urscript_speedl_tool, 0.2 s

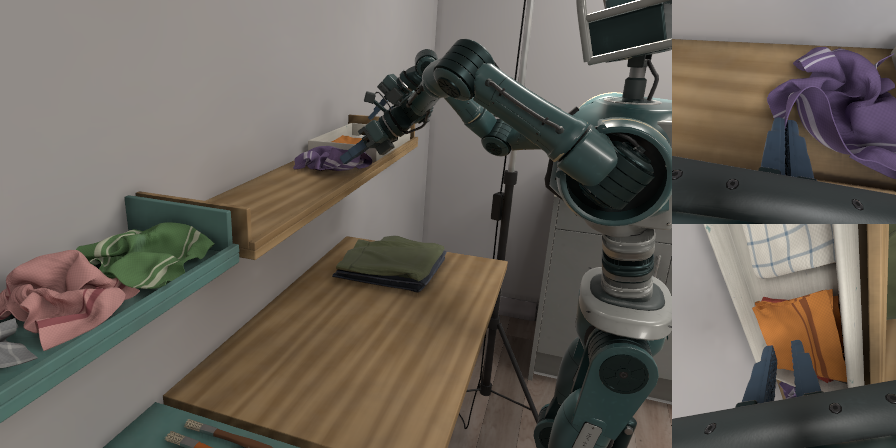R 116 250 1595, -60 75 26, 69 66 -31, 18. L 29 305 1340, -77 62 17, 39 23 89, 2. Base. Camera 1509, 0 33 94, 100 -1 0

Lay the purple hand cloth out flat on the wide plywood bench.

speedl(in_tool([0.000, 0.000, 0.000, 0.00, 0.00, 0.00]), a=5) # right
rq_move(214) # right
speedl(in_tool([0.014, -0.047, -0.016, -0.10, -0.01, 0.62]), a=5) # left
rq_move(255) # left
set_base([0.000, 0.000, 0.00])
